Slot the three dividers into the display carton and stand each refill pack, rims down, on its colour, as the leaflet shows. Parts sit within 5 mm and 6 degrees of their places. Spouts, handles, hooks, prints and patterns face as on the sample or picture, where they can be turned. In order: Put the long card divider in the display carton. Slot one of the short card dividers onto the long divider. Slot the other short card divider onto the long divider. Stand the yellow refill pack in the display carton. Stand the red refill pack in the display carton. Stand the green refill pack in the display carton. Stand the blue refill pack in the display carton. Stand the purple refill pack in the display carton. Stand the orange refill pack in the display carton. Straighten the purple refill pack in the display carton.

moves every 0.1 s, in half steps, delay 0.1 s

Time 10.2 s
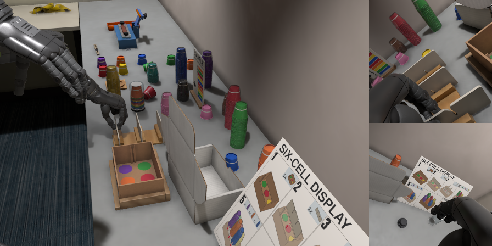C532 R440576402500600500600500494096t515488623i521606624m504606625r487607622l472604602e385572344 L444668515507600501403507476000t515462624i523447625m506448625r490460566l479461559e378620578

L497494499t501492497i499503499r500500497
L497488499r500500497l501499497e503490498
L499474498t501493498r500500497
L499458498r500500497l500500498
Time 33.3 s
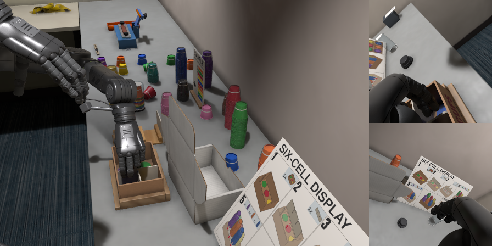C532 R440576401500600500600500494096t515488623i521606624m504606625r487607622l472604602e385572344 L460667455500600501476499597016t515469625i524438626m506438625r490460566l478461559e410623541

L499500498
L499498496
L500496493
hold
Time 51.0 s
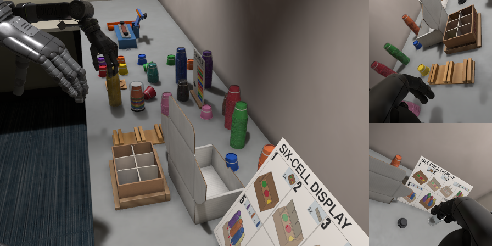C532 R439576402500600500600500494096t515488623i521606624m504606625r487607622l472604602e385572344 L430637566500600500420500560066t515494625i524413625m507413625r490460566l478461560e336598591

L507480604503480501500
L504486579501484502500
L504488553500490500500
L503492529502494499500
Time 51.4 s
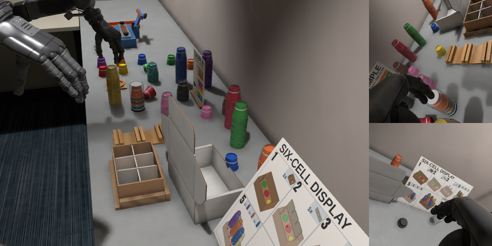C532 R439576402500600500600500494096t515488623i521606624m504606625r487607622l472604602e385572344 L431634582500600500414500551066t515494625i524413625m507413625r490460566l478461560e336598591

hold
hold
hold
hold
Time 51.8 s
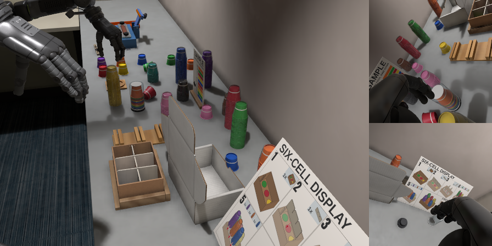C532 R439576402500600500600500494096t515488623i521606624m504606625r487607622l472604602e385572344 L431634585500600501413500550066t515494625i524413625m507413625r490460566l478461560e336598591

hold
L499498496
L501498494
hold
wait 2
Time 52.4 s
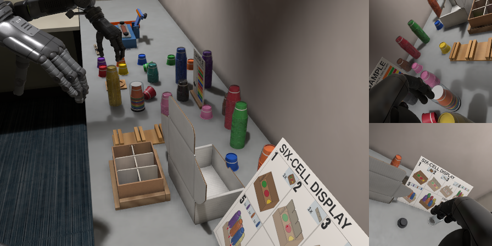C532 R439576402500600500600500494096t515488623i521606624m504606625r487607622l472604602e385572344 L431634585500600501413500550066t515494625i524413625m507413625r490460566l478461560e336598591

L499516498498500501500t500498500i500503500m499503500
L499536498t500496500i500505500m499505500
L499548498t500496500i500505500m500505500
L498546497t500496500i500505500m500505500
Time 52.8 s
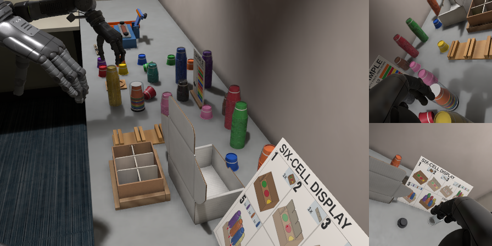C532 R439576402500600500600500494096t515488623i521606624m504606625r487607622l472604602e385572344 L431640585500600500413500550058t515491625i524417625m506417625r490460566l478461560e336598591

L499538498t500496500i500505500m500505500
L499530498i500505500m500505500
L499516498t500496500i500505500m500505500
L499508498t500496500i500505500m500505500
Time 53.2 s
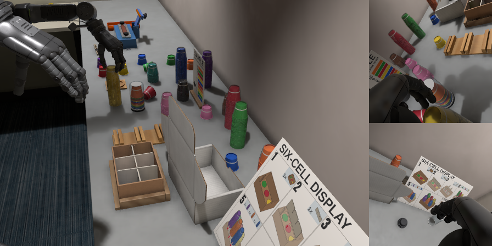C532 R439576402500600500600500494096t515488623i521606624m504606625r487607622l472604602e385572344 L431646584500600500413500550049t515487625i523423625m506423625r490460566l478461560e336598591

Lt500496500i500505500m500505500
Lt500496500i500505500m500505500
Lt500495500i500505500m500505500
Lt500499500i500505500m500505500
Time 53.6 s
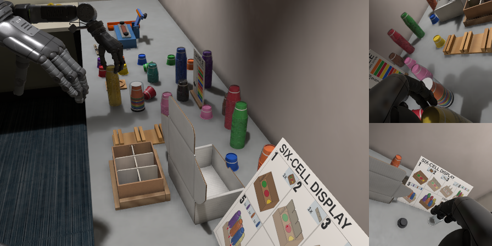C532 R439576402500600500600500494096t515488623i521606624m504606625r487607622l472604602e385572344 L431647585500600500413500550039t515483625i524429625m506429626r490460566l478461560e335598591

Lt500496499i500501499m500501499
Lt501491498i500502499m500502498r500500498l501500498
Lt501489498r500500497
L501494497i499504500m500505499r500500497l501500497
L501486497t500492499i499505499r500500497
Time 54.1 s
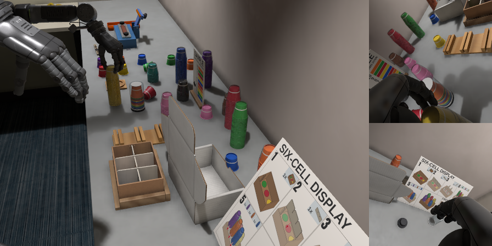C532 R439576402500600500600500494096t515488623i521606624m504606625r487607622l472604602e385572344 L431647585500600500413500550036t515481624i524429625m506429625r490460564l479461558e335598591

L499472498r500500497l501500497
L499456498500498500500r500500497
L499434496500496500500
L501410490500494500500r500499497l500500498
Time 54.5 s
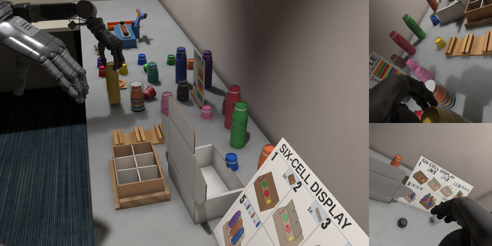C532 R439576402500600500600500494096t515488623i521606624m504606625r487607622l472604602e385572344 L431641585500600500413500549035t515481624i523431625m506431625r490460560l479461555e336598591

L502392474500490500500
L505382453500488500500
L510392424500486500500r499499498l500499498
L512414396500486500500
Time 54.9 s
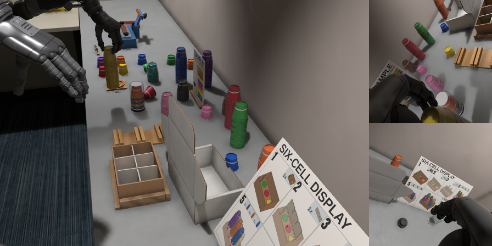C532 R439576402500600500600500494096t515488623i521606624m504606625r487607622l472604602e385572344 L432623580500600500410500544035t515480624i523431625m506431625r491459558l479461553e338598591

L517444374500486500500
L518472361498486501500r500498499l500499499
L517490359498486501500e573508490
L517500356498486501500e580504483
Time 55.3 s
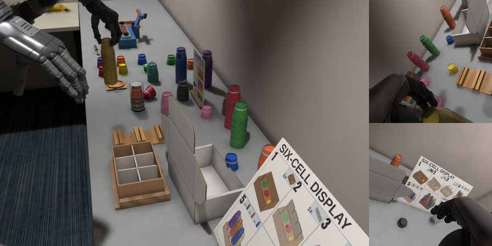C532 R439576402500600500600500494096t515488623i521606624m504606625r487607622l472604602e385572344 L435611558500600500406500535034t515480624i523431625m506431625r490458556l478459551e350600590

L517502356500486500500e593502474
L517506356500488500500e604504465
L522506356500486500500e619502447
L527504357498486501500e621498436
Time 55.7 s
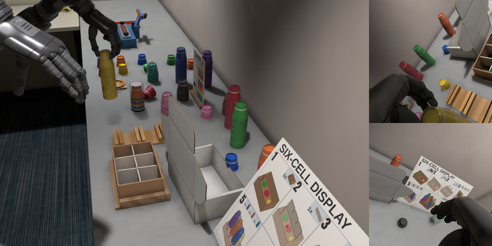C532 R439576402500600500600500494096t515488623i521606624m504606625r487607622l472604602e385572344 L439612530500600500404500527034t515480624i523431625m506431625r490457556l478459551e368601585

L535502361498486501500e619492423
L542506364500486500500
L552504365500486500500
L559504372499486498500
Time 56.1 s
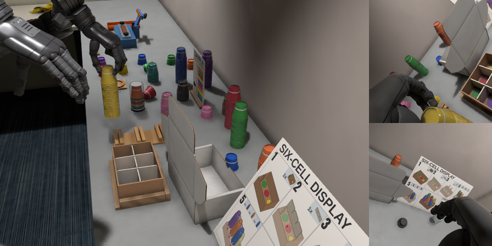C532 R440576402500600500600500494096t515488623i521606624m504606625r487607622l472604602e385572344 L447613499499600500401499516034t515480624i523431625m506431625r490457556l478459551e397600565

L567504376499486498500
L573504379499486498500
L578506383500486500500e561482378
L581512386500486500500e548482377
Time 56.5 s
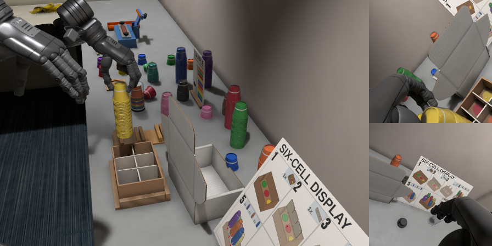C532 R440576401500600500600500494096t515488623i521606624m504606625r487607622l472604602e385572344 L461614475499600499400499506034t515480624i523431625m506431625r490457556l478459551e412597541

L576518397501488497500
L563526415501490497500
L543532442499492498500
L525532469499494498500
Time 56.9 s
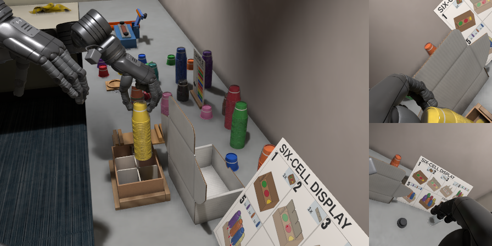C532 R440576401500600500600500494096t515488623i521606624m504606625r487607622l472604602e385572344 L474618457499600500400499499034t515480624i523431625m506431625r490457556l478459551e417595524

L511524491
L501510502499498498500
L498502504
hold
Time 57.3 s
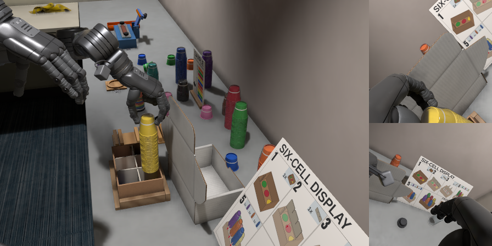C532 R440576401500600500600500494096t515488623i521606624m504606625r487607622l472604602e385572344 L478623452500600500400500496034t515480624i523431625m506431625r490457556l478459551e418598519

hold
hold
hold
L499498506
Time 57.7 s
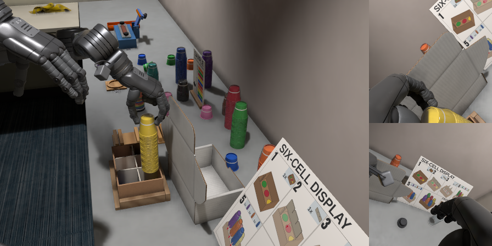C532 R440576401500600500600500494096t515488623i521606624m504606625r487607622l472604602e385572344 L478623452500600500400500496034t515480624i523431625m506431625r490457556l478459551e418598519

L497498507
hold
L496496505
hold
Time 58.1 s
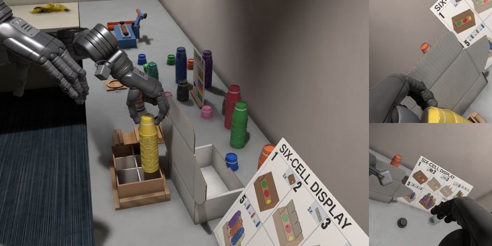C532 R440576401500600500600500494096t515488623i521606624m504606625r487607622l472604602e385572344 L478623453500600500400500496034t515480624i523431625m506431625r490457556l478459551e418598520

hold
L496508498
L493520497501500502500
L493526497
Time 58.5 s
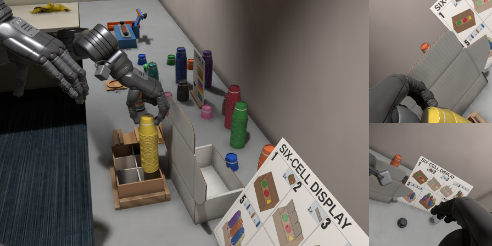C532 R440576401500600500600500494096t515488623i521606624m504606625r487607622l472604602e385572344 L477624453500600500400500496034t515480624i523431625m506431625r490457556l478459551e418598520

L496520501
L498516501
L498516504
hold
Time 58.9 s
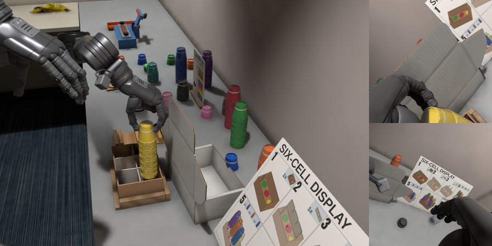C532 R440576401500600500600500494096t515488623i521606624m504606625r487607622l472604602e385572344 L477629452499600501400499496034t515480624i523431625m506431625r490457556l478459551e418601520

hold
L498496501
hold
hold
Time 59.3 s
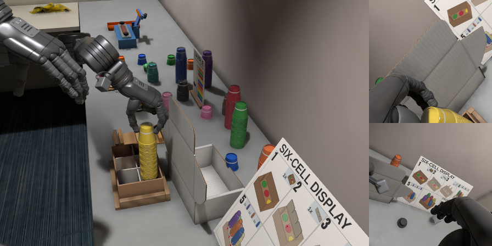C532 R440576401500600500600500494096t515488623i521606624m504606625r487607622l472604602e385572344 L477630452499600500400499496034t515480624i523431625m506431625r490457556l478459551e418602520

hold
L498516501
L498536501
L497556502e498526508
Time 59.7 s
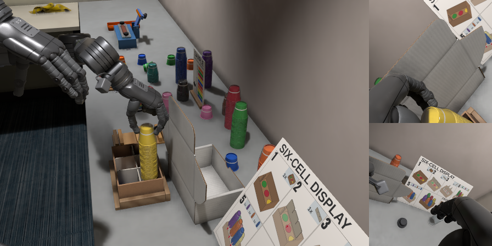C532 R440576401500600500600500494096t515488623i521606624m504606625r487607622l472604602e385572344 L477633452499600500400499496034t515480624i523431625m506431625r490457556l478459551e418604521

L498560504
L498552504
L499538503
L498522501
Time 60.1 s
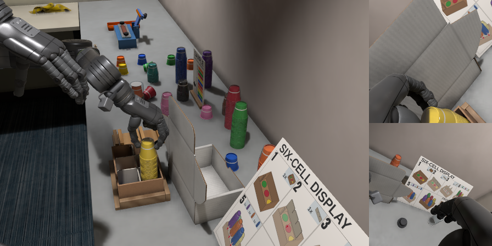C532 R440576401500600500600500494096t515488623i521606624m504606625r487607622l472604602e385572344 L477644452499600500400499496034t515480624i523431625m506431625r490457556l478459551e418609522

L497514502
hold
hold
hold
